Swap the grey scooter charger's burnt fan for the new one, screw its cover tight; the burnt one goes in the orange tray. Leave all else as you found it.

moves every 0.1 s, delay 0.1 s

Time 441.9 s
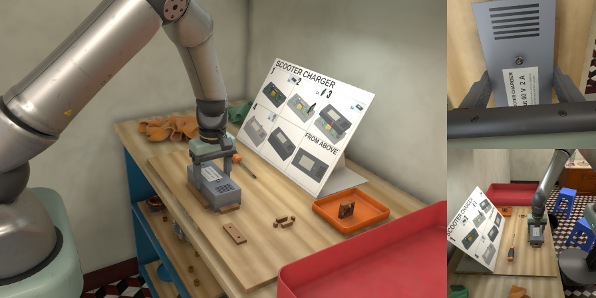C527 R494637469500600500413500450074e476514408

R500484501500502500500
R500470503500506500460
R502472510500519500460
R503483518500534500460
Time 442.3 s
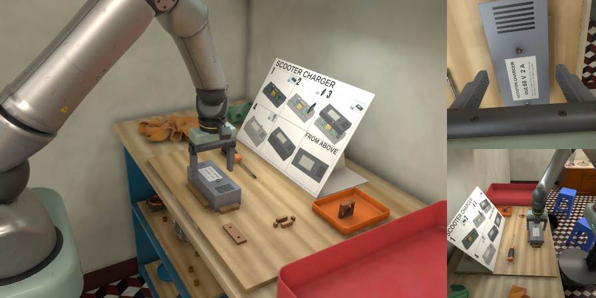C527 R494629470500600500409500458074e473510406

R503493522500540500490
R504497521500541500500
R504499521500541500500
R503500522500541500500
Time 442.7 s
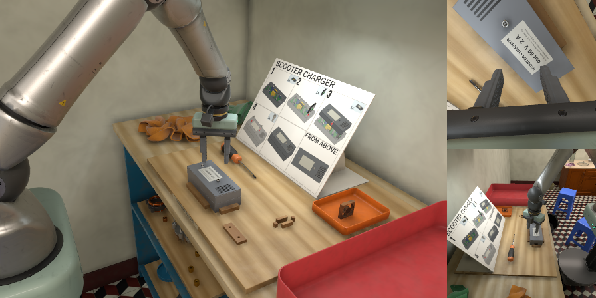C527 R495626479500600500401500517049e468509413

R503501522500541500500
R504501521500541500500
R504500521500541500500
R503499521500541500500e494508518
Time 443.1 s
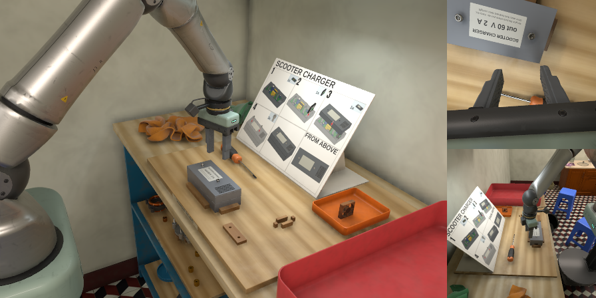C527 R497626490500600500437500578049e464513426

R504500521500541500500
R504500521500541500500
R503500522500541500500
R504500521500541499500
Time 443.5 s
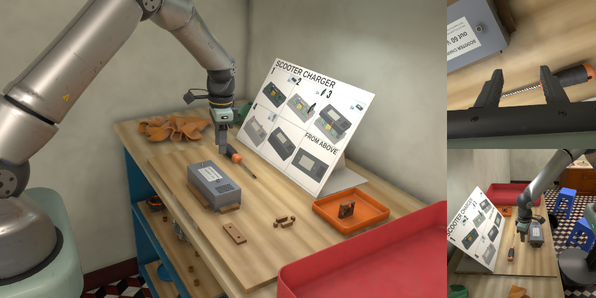C527 R498626500499600500496500600049e460517434

R504500521500541499500
R503500522500541500500
R504501522501541500500
R504502523501540499500
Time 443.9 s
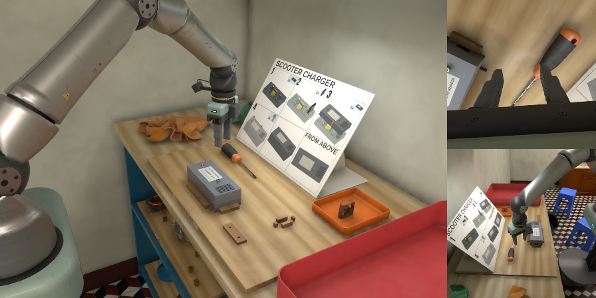C527 R499626508499600500549501587049e457522441

R504507527500538500500
R505513532500533500500
R506518529500519500500
R504517522
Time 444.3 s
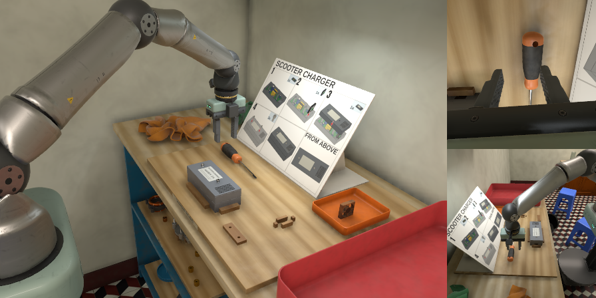C527 R502631522499600500587501549049e455537453

R502511511
R500504503501500499500
R500500500
R500500500500500500500
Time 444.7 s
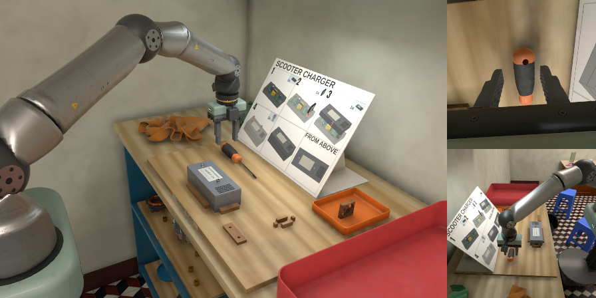C527 R502634525500600500587500549049e455541455

hold
R500500500
R501501500
R502511501500501500500
R502522502500502500500
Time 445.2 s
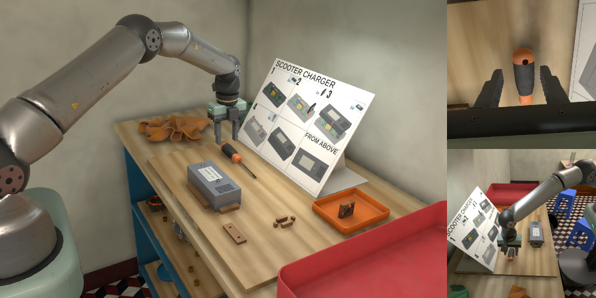C527 R502634525500600500587500549049e456541455

R502524503
R500520501
R500511500
R500504500
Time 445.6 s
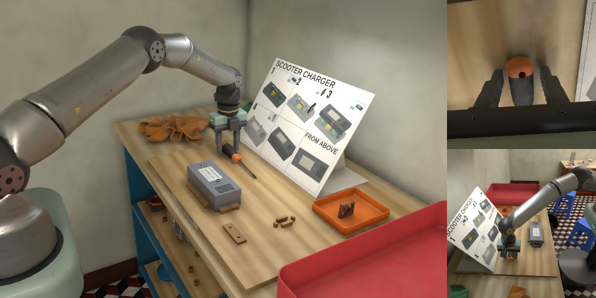C527 R503643526500600500588500547049e457547457

hold
R500500500500500500460
R500499500500500500460
R500499500500500500460
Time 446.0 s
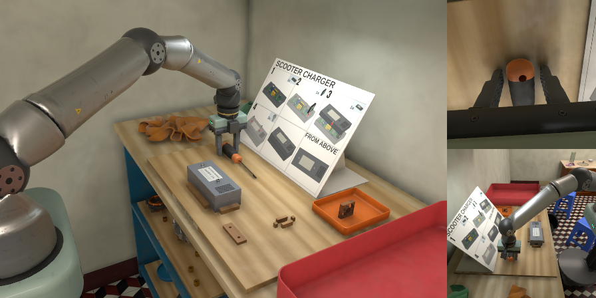C527 R503644526500600500588500547042e457548457

hold
hold
R500500500
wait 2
R500486499507500503507
R501473499514500507500
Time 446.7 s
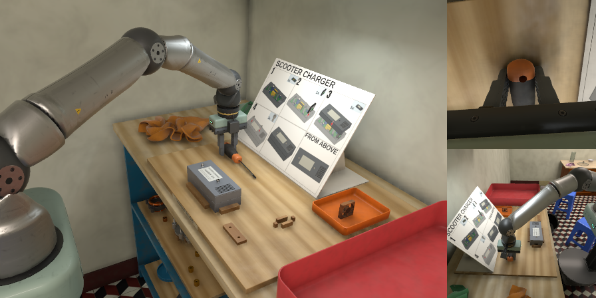C527 R503644526499600502588500547033e457548457

R503467496517500509500
R502469495517500509500e523468463
R503469493517500509500
R505469491517500509500
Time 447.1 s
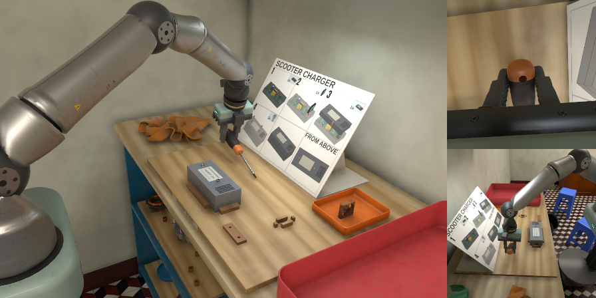C527 R504628523485594530588499547033e467531440

R506472489517500509500
R506473487517500509500
R507474485517500510500
R508476484517500510500
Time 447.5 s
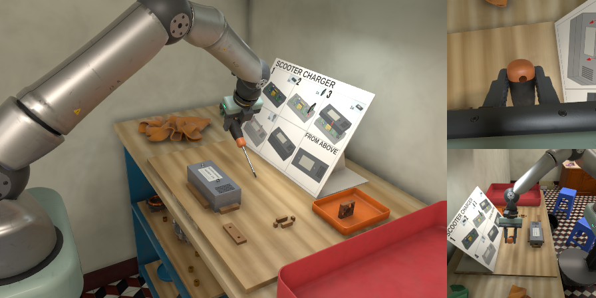C527 R506616518472581552588500547033e477524423

R510478483517500509500
R510480482517500509500
R510482480517499509500
R511483478518499509500
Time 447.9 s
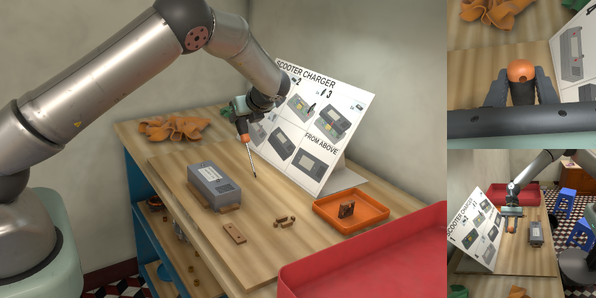C527 R511607510462560571588500547033e487526405

R512486477518500509500
R512488477517500509500
R512490476517500509500
R513492475517500509500
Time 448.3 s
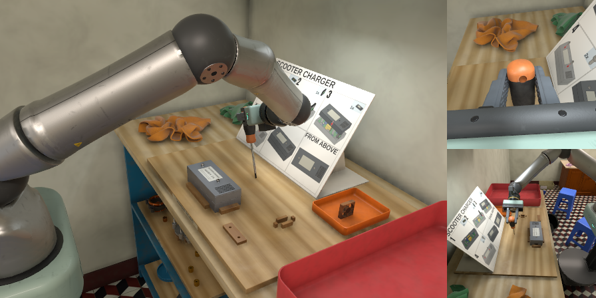C527 R516601500456534583588500547033e496535389

R513494474517500509500
R512497477516500508500
R507502485510500505500
R502505495
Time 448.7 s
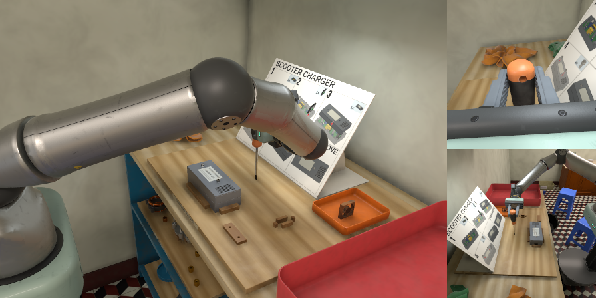C527 R521600491454511588589500546033e501545379

R500506500497499499500
R500507500493499497500
R500508500487500494500
R500509499483500492500
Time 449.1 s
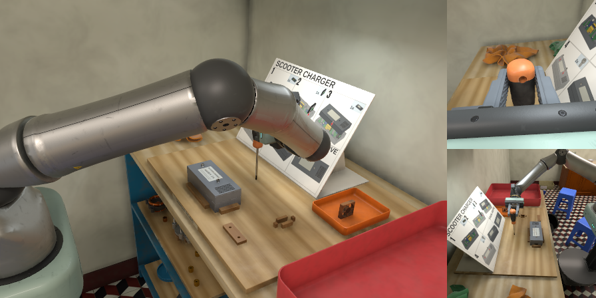C527 R521600490453515587588500547034e501545379

R501509499482500491500
R502509499482501491500
R501508499482501491500
R501508499482500490500
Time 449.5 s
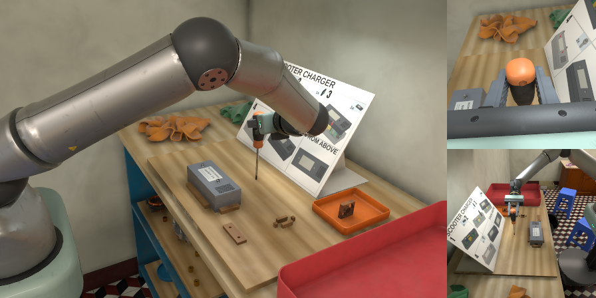C527 R522602490457542580588501547033e495532385

R501507498482500490500
R502507498482500491500
R502506498483500491500
R502506498483500490500
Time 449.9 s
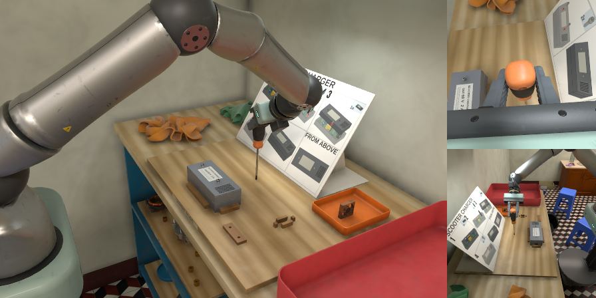C527 R522604489464566566588501547033e487522395

R502506497482500490500
R502505498482501490500
R502505498482501490500
R502504497483500490500
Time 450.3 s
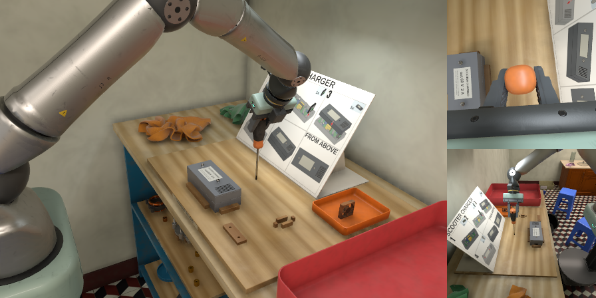C527 R523606488474584547588501547033e479516405

R502504498483500491500
R502504498483500491507
R501504498483500490500
R502503497483500490500e486501523
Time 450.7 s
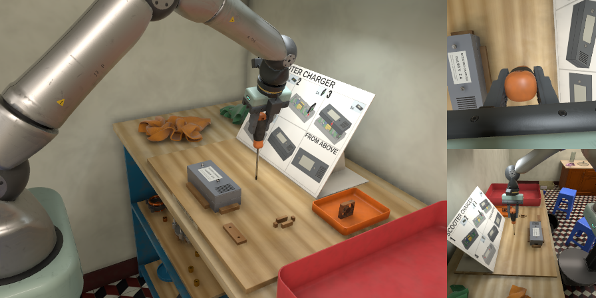C527 R523607487486596525588500547032e472513415

R502503497483500491500
R502503497483501491500
R501503499489500494500
hold
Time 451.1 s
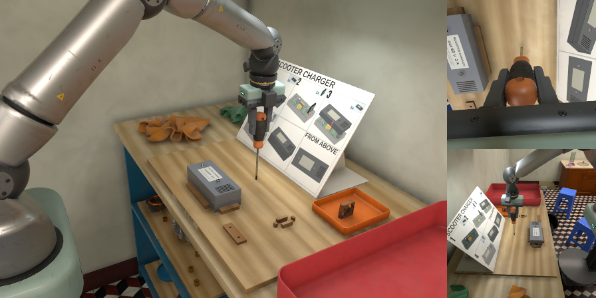C527 R524607486499600501588500547032e466514425

hold
hold
R500485501500500499490
R500468501500499500500
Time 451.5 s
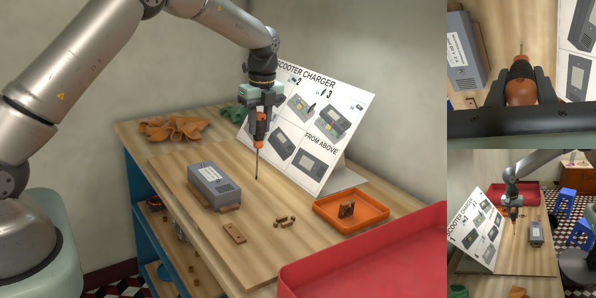C527 R524607486500600500588500547032e465515426

R496456500500493500500
R493458500500484500500
R488471499500472500500
R485487499500463500500
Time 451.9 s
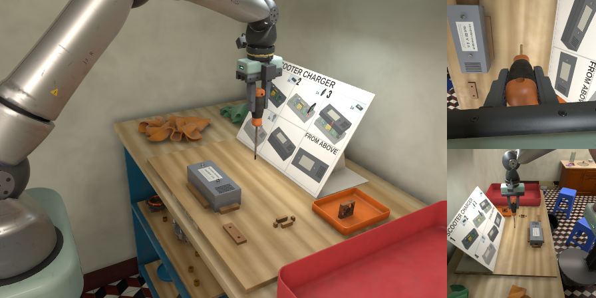C527 R521589486500600500574500568032e460508422

R483496499500459500500
R482499499500458500500
R482500499500458500500
R482500499500458501500
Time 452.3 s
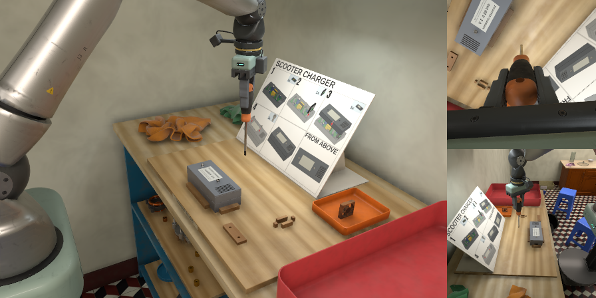C527 R514588485501600500526500597032e459505418

R482499499500458501500e501494488
R482500499500458500500
R482500498500458500500
R482500499500458500500
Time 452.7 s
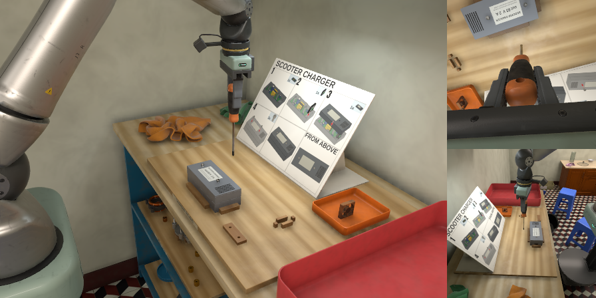C527 R506588484500600500462500593032e458502413

R483499499500458500500
R482500499500458500500
R482500499499458500500
R482500499499458500500
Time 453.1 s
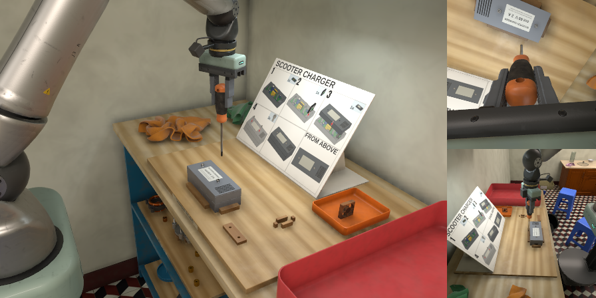C527 R498588484500600500414500551032e457499409

R482500499500458500500
R482499498500458501500e503498489
R483500498500459501500
R485501499500462500500
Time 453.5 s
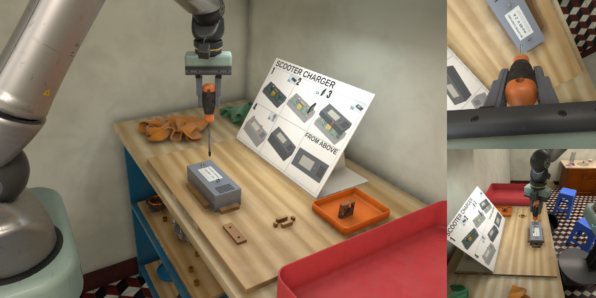C527 R489588483500600500402500481032e457498404

R488504500500472500500
R492508499500483500500
R497507500500492500500
hold
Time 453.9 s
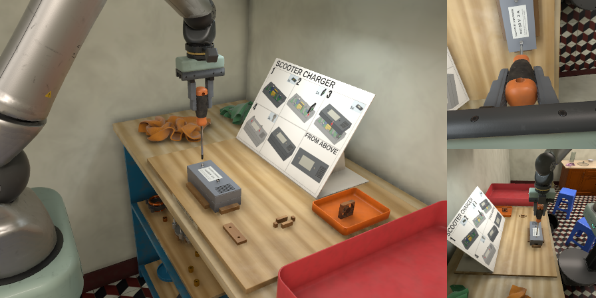C527 R486590483500600500412500452032e458498403

hold
hold
R501506499
R501511498
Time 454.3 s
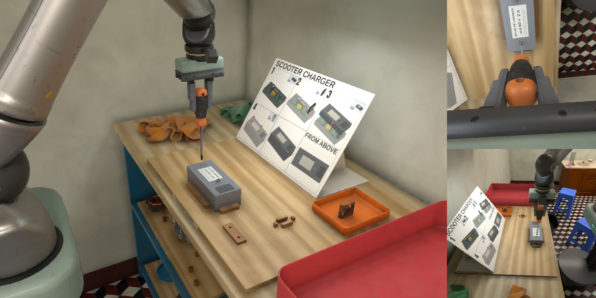C527 R486590483500600500412500452032e458498403

R501511499
R500506500500503500500
R500503500500521500500
R501503500500540500500
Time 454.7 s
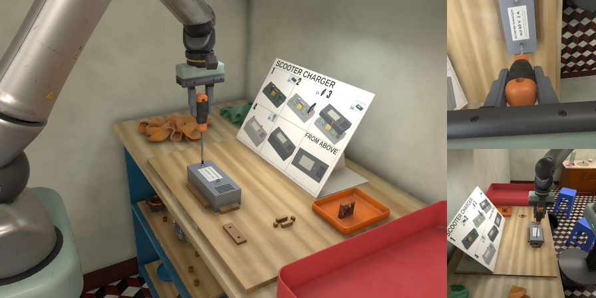C527 R486594482500600500409500458032e459499404

R501503501500548500500
R501503501500550500500
R501503500500551500500
R501503500501551500500
